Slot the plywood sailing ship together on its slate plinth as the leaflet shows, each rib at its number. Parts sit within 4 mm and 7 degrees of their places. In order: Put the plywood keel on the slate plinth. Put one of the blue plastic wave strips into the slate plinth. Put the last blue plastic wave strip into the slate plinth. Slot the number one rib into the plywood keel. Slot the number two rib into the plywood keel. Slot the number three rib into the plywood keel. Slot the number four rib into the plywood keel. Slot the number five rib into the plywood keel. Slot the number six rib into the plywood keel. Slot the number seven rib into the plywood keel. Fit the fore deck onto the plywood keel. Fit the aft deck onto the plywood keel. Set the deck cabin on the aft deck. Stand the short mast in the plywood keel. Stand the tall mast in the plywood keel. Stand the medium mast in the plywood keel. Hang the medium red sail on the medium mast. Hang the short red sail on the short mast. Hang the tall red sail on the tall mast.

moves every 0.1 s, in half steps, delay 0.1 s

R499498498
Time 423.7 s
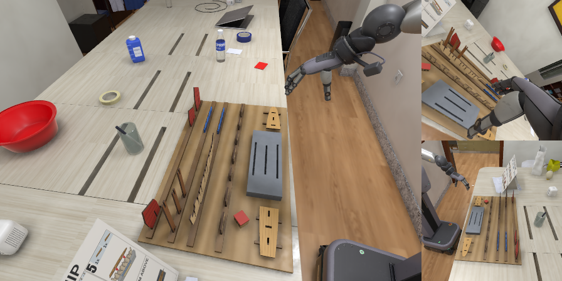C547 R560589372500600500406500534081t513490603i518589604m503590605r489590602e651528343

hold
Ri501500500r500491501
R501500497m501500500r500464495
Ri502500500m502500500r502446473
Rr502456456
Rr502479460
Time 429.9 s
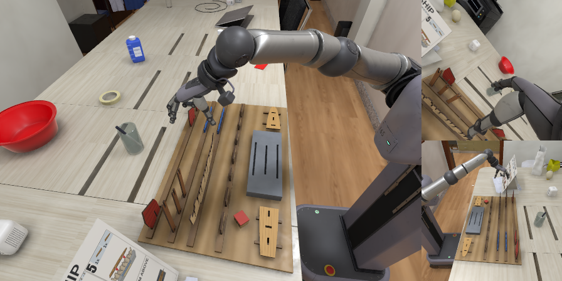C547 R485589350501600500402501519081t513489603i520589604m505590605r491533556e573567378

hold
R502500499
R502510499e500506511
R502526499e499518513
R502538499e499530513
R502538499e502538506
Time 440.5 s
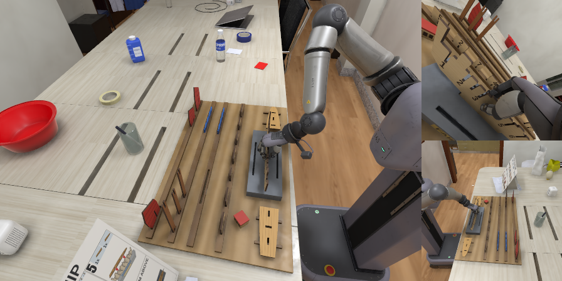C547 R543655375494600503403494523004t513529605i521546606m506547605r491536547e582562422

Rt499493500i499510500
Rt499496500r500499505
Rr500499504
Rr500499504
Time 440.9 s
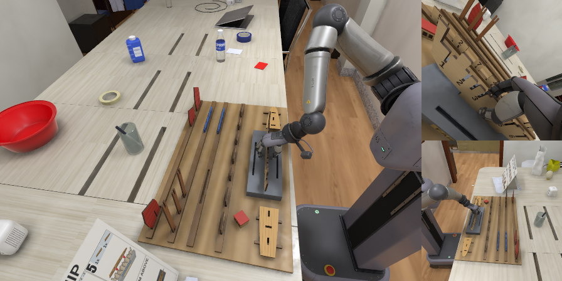C547 R543655375494600503403494523023t513521605i520557606m506556605r491535552e582562422

hold
hold
hold
R501480497t500497500i500503499m500504500
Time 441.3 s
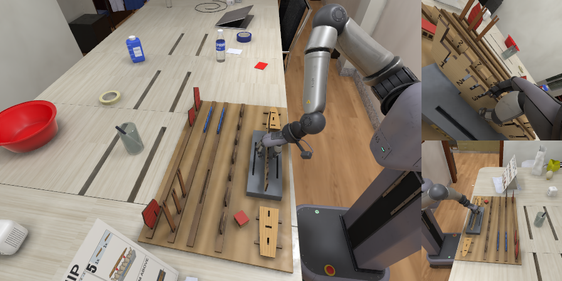C547 R543655375494600503403494523023t512521605i520557606m506557605r491534555e582562422

R500460500
R498436505
R491422515500498500500
R480428530499498498500e552476546
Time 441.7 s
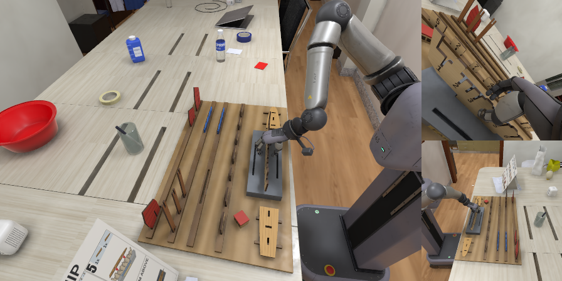C547 R542650375494600503403494523029t512519605i520560605m506560605r491534555e585559424

R470446547
R456476572499498498500
R443504593499498498500
R433524610498498496500
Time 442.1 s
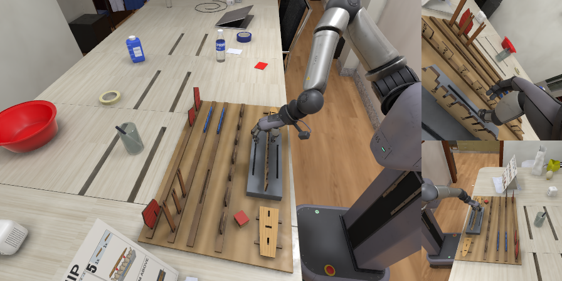C547 R538641382495600503403495522029t512518605i520560605m506560605r491534555e593557432

R426536620498498496500
R424542625498498496500
R423546627
R424546629499498498500e498550536
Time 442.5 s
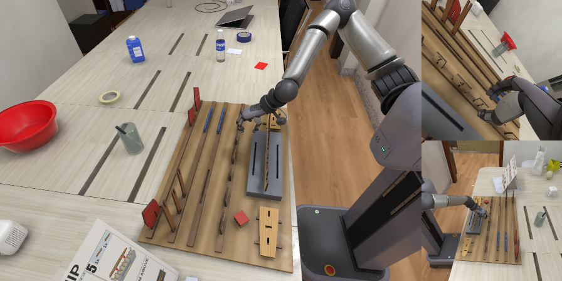C547 R526646401497600501402497521029t512518605i520560605m506561605r491534555e596563441

R424546629499498498500e489550526
R425544627499498498500e484548518
R428542619499498498500e475548508
R438536602
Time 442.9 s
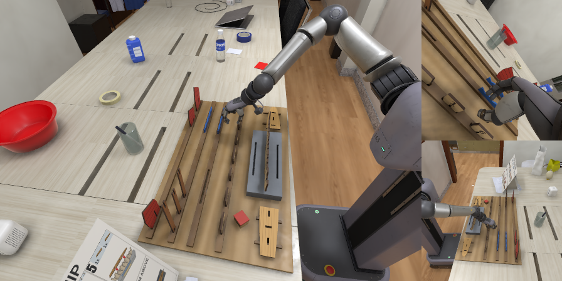C547 R513654422499600500402499520030t512518605i520560605m506561605r491534555e595571446

R448532584500498500500
R464526558
R479522537
R490514517
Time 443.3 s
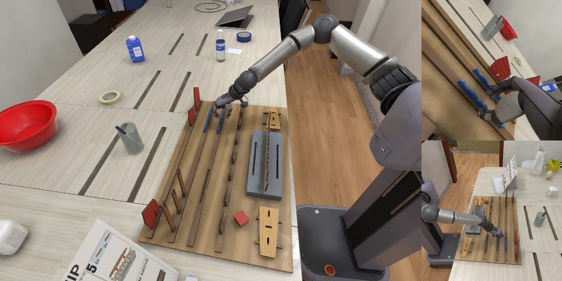C547 R504660437500600500402501519030t512518605i520560605m506561605r491534555e591578446

hold
hold
hold
hold
R501510497t500506500i500496500m500495500
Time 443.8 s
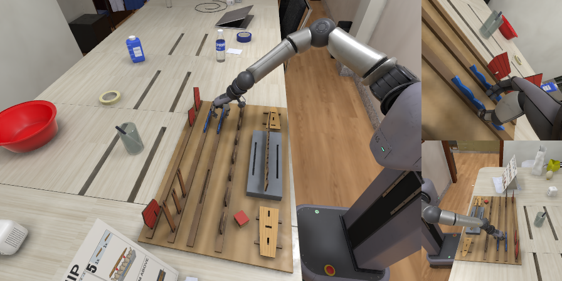C547 R503662439500600500402500519030t512518605i520560605m506561605r491534555e590580446

R501520497
R499526498t500506500m500495500
R499526498t500505500i500496500m500495500
R501518497t500504500m500495500
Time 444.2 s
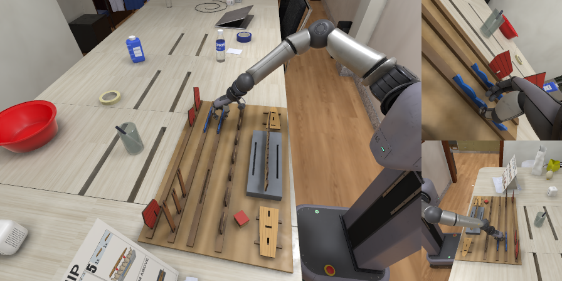C547 R503664439500600500402500519020t512523605i520557605m506556605r491534555e589581445

Rt500505500i500496500m500495500
Rt500505500i500496500m500495500
Rt500505500i500496500m500495500
Rt500505500i500496500m500495500
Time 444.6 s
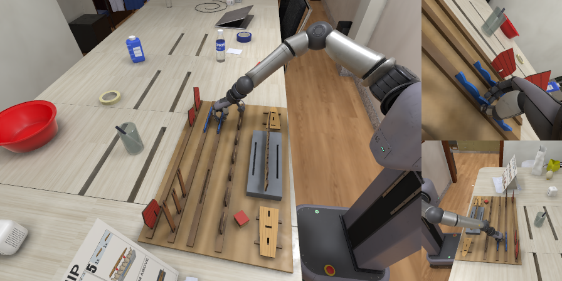C547 R503667439500600500402500519010t513529605i520552605m506550605r491534555e588582445

Rt500505500i500496500m500494500
Rt500501500i500496501m500496500
Rt500500499i500496500m499500499
Ri500494500
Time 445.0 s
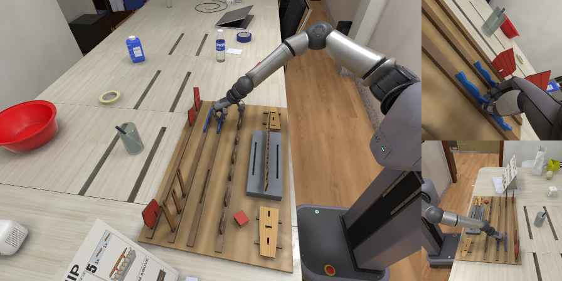C547 R503667439500600500402500519003t512531605i520548605m506546606r491534555e588582445

Rt500507498i499498499m499496498
R502488499t501512497i499497498m500493498r500500499
R502470499t501516495i498496497m500492497r500500497
R503442497
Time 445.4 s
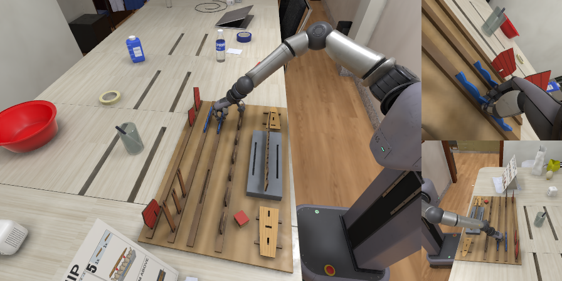C547 R503667439500600500402500519001t512531605i520546606m505545606r491534555e588582445

R505414491503500501500i499495498m499492496e531464511
R514400481r500500498
R527398467t501513496r500500498
R546414444503500501500
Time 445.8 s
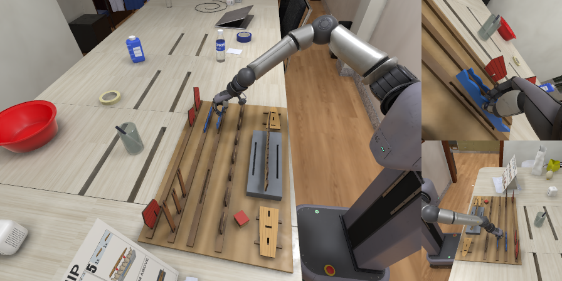C547 R503655438500600501402500519000t512533605i520546605m506545606r491534552e592576446

R566434420r500500498
R582456401504500500500e544448497
R596470386504500500500m499491496r500501498e539454495
R602478380e531460491
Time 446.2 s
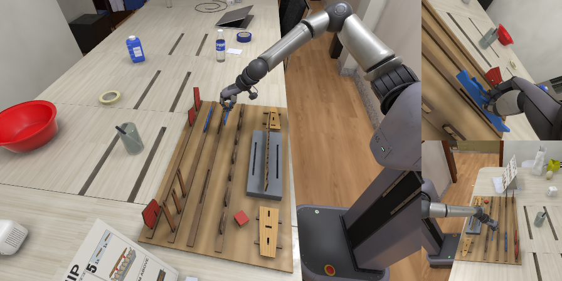C547 R512644427499600502402499519000t513533605i520546605m505545606r491534550e599567447

R604482376503500503500e524460484
R604484374503498503500r500501498e513460475
R606486374e502460464
R604486376503500501500e492458456
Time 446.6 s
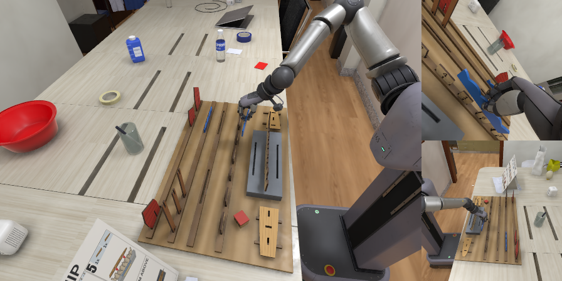C547 R529640408498600504402497519000t513532605i520546605m505545606r491535548e604560444

R602490382504500500500e483458444
R592502392
R577522409503500501500
R560550430
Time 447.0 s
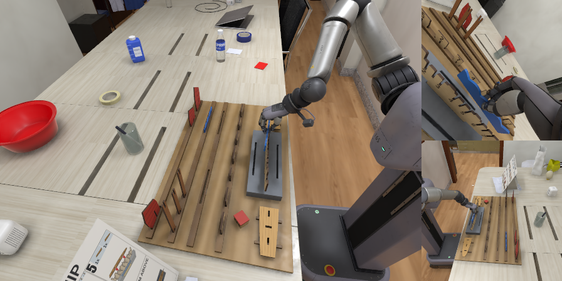C547 R546639389497600506402495518000t513532605i520546605m505545606r491536547e601553436

R540574451502500499500
R526584468
R513580484
R506560493
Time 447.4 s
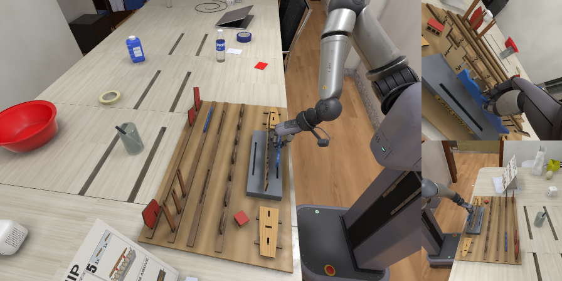C547 R553649379497600508402495518000t513532605i520546605m505545606r491536547e591554425

hold
R501514497
hold
hold
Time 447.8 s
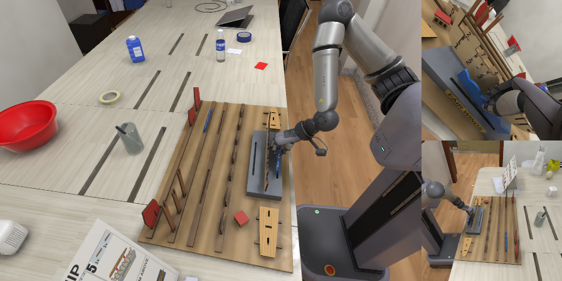C547 R554656379497600508402495518000t513532605i520546605m505545606r491536547e585559422

hold
R500498500500498500500i499496499m499491495r500501500
R499498498505490496500
R499498498510484492500
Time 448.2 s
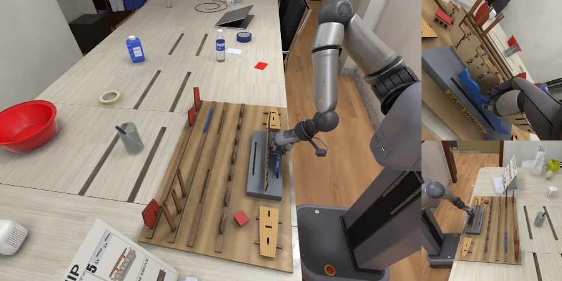C547 R554657379497600508402496518000t513533605i520547605m505544606r491536547e585559422

R499502498510486492500
R499506498
R502512499501496497500
R502514499
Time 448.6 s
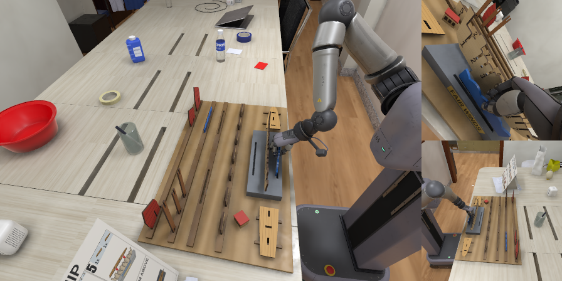C547 R554657379500599512401499511000t513533605i520547606m504544606r491536547e585558422

R501514497
R500510496
R499506492
R499506492498500501500
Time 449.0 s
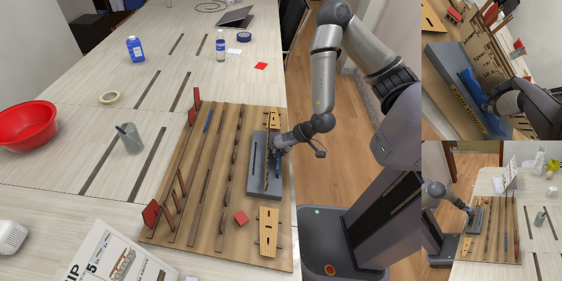C547 R554659378500599511401499510000t513533605i520547606m504544606r491536547e584560421

R500506496494500500500
R499500498500500500500
R500498500
hold
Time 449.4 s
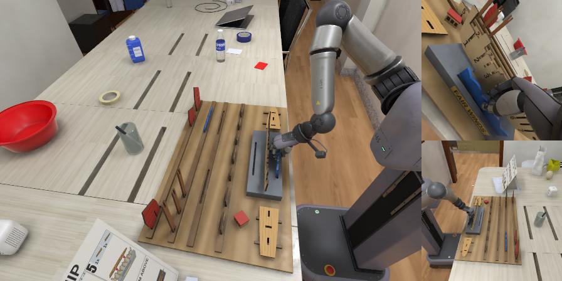C547 R554659378500599510401499510000t513533605i520547606m504544605r491536547e584560422

hold
Rt500513495i499495498
hold
hold
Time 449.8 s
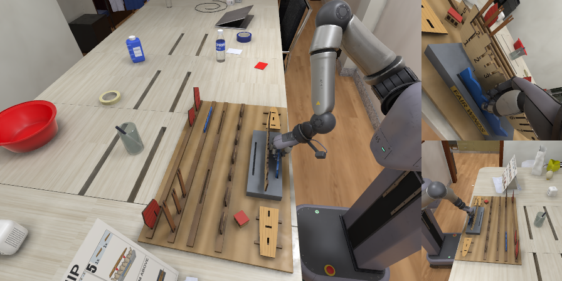C547 R554659378500599511401499510000t513532605i520547606m504544605r491536547e584560421

R502492499
R502480499
R502478499
hold
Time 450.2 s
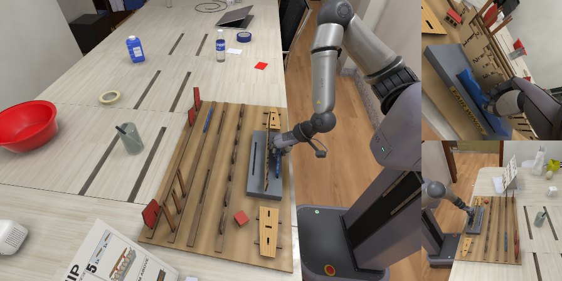C547 R554658378500599511401499510000t513532605i520547605m504544605r491536547e584559421

Rt499512496m500491495
hold
hold
R499498498500498500500
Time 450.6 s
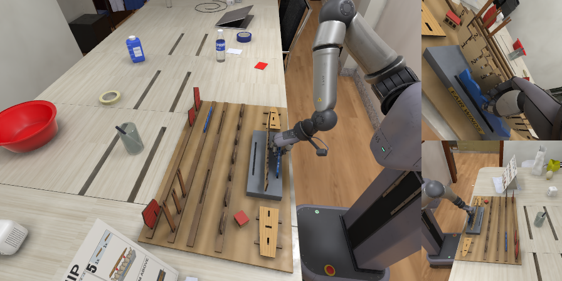C547 R554657378500599511401499510000t512532605i520546605m503544605r491536547e586558422

R500498500497492497500
R501498502494488496500
R501504502
R501508502
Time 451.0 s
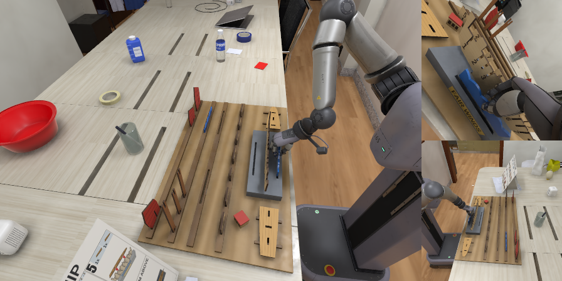C547 R554657378501600509400501506000t512532605i520546605m503544605r491536547e587558424

R502512499498498501500
R502514499
R501514497
R500510496
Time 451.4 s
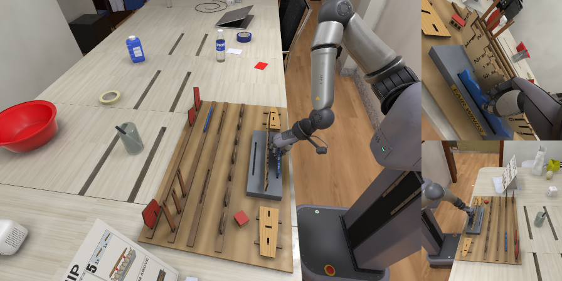C547 R554659378501600508400501505000t512532605i520546605m503544605r491536547e586559425

R499506492
R499504492496500502500
R500506496494500500500
R501508502490500502500
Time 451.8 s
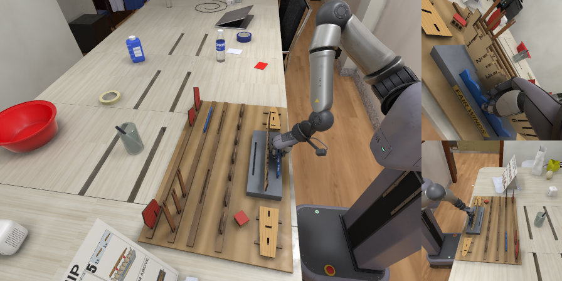C547 R554660378501600507400500505000t512532605i520546605m503544605r491536547e585561424

R502508504490500502500
R501510502
R500510500500500500500
R499510498
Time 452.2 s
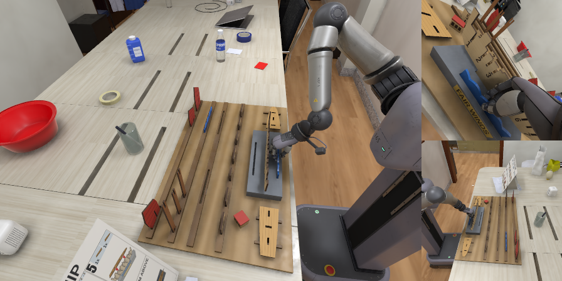C547 R554662378500600502400500505000t512532605i520546605m503544605r491536547e585563428

R502510499
R502506499502500499500
hold
Rt499513495
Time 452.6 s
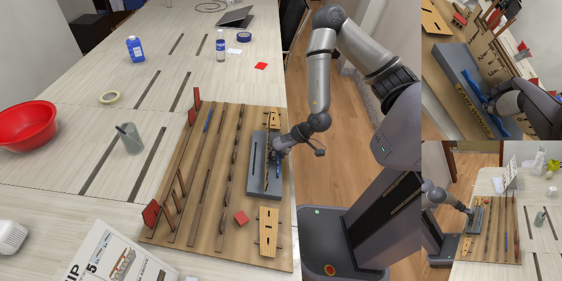C547 R554663378500600503400500504000t512532605i520546605m503544605r491536547e583564427

hold
hold
Rt499507498i499497499m501495498
R500498500t500501500i500499500m500499500
R500496500t500499500i500501500m500501500
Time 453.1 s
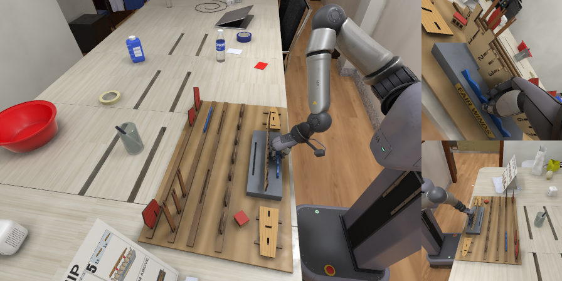C547 R554663378500600504400500504001t512532605i520546605m504544605r491536547e583564427

Rt500498500i500503500m499503500
Rt500497500i500504500m499504500
Rt500495500i500505500m500505500r500499502
Rt500497500i500502500m501504500r500498505
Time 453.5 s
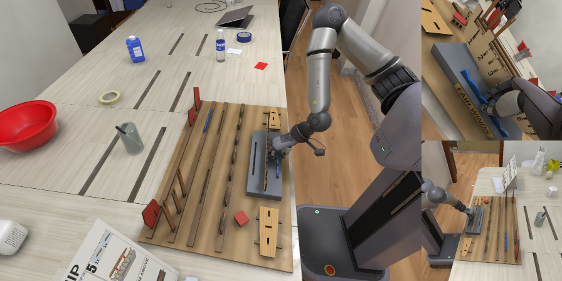C547 R554663378500600504400500504007t512529605i520550606m503547606r491536547e584564427

Rt500499499i500501500m501505500r500498505
Rm502505500r500499505
R501490493t500494500i500506500m502511500r500499504
R505474485t500491500i500509500m502517500
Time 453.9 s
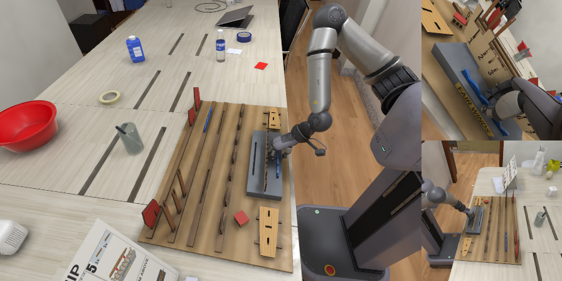C547 R555663378500600504400500505011t512527605i520552606m504549605r491534553e584564427

R506450478m503518500
R502426478500502500500m502515500r500500501
R488416488m502512500
R469422509500504500500
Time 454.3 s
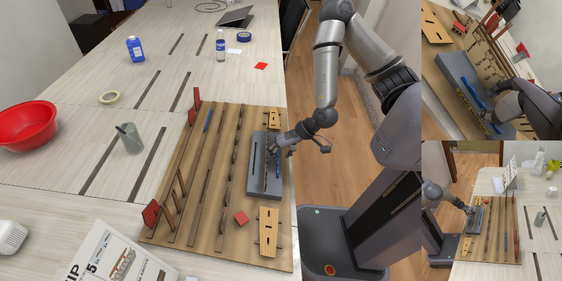C547 R555655376500600504400500505032t512518605i520560606m507565605r491534555e587559426

R446440538m499498501
R421458565498504501500m498495501
R401478591498506501500m498493501
R390496606498506501500m499495500
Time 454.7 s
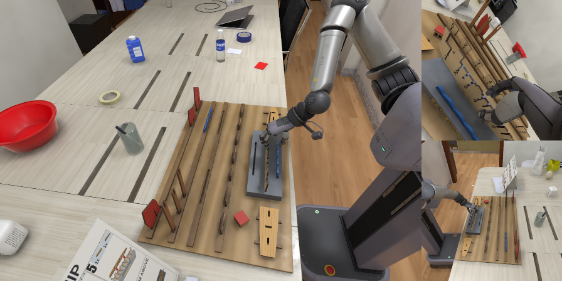C547 R546645382501600503400500507032t512518605i520560606m506565605r491534555e596554430

R385510615498506501500m500497500
R384520618498506501500
R384524618498508501500m500499500
R386528617501508502500e469546515
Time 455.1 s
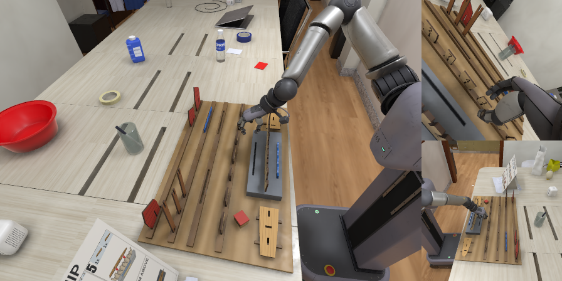C547 R527647400501600501401501511030t512518605i520560606m506561605r491534555e597558437

R387530619501508502500
R387532619501506502500
R389534618499506503500
R390534615499506503500
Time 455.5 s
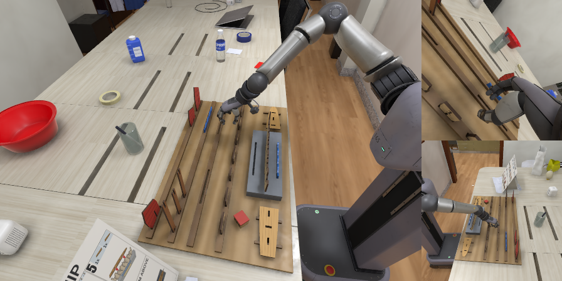C547 R508652420501600501401501515030t512518605i520560606m505561605r491534555e591566439

R399534605499506503500
R415534592
R437532572
R458528550501502502500
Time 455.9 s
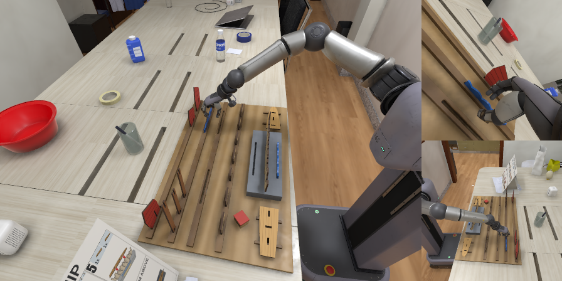C547 R492658437500600500402500518030t512518605i520560606m505561605r491534555e583580440

R477520529
hold
hold
hold
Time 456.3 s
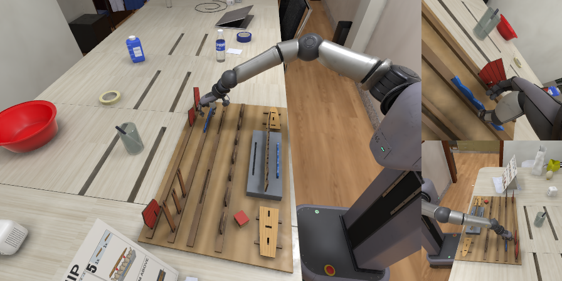C547 R488662442500600500402500518030t512518605i520560606m505561605r491534555e580588439

hold
R501510497t501505500i500495500m500495500
R501520497i500494500
R503528497t500505500i500494500m500495500
R503526497t500505500i500494500m500494500
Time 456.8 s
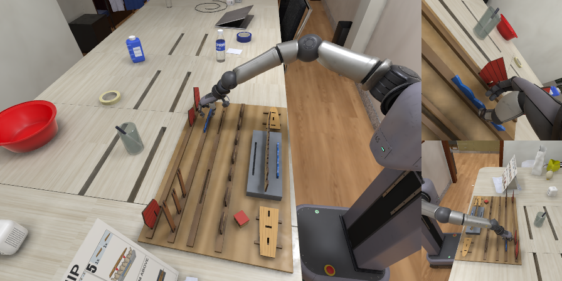C547 R488663442500600500402500518024t513521605i520557606m505558605r491534555e580589439

R503518497t500504500i500494500m500495500
R501508497t500505500i500494500m500494500
Rt500505500i500494500m500494500
Rt500505500i500494500m500494500
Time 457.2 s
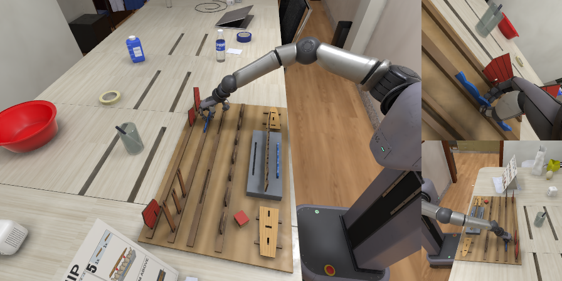C547 R488667442500600500402500518012t513526605i520550606m505552606r491534555e579591438

Rt500505500i500493500m500494500
Rt500505500m500494500
Rt500503499i499497499m500499499
Rt501507497i498496498m500498498r500500499
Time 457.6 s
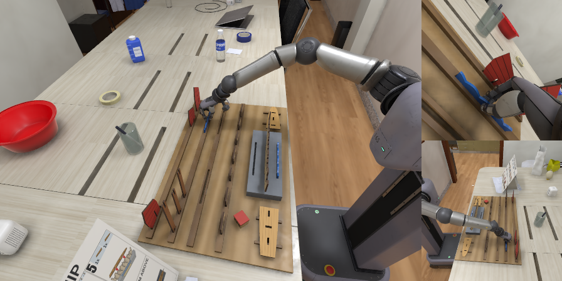C547 R488667442500600500402500518002t513530605i521545606m506545606r491534555e579591438

Rt501512495i498494497m499497497r500500497
Rt501512495m499496497
Rt501512496i499493498m499495498
Rr500500498
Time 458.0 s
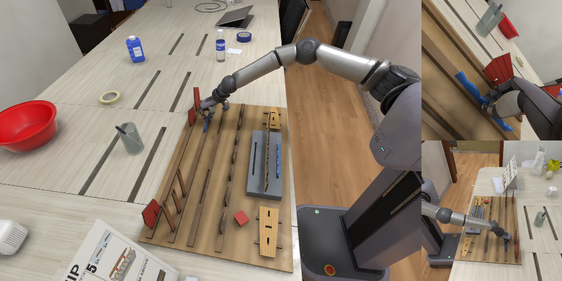C547 R488667442500600500402500518001t513531604i520544606m505545605r491534553e579591438

R502494499i498493497r500500498
Rr500500498
hold
Rr500501498
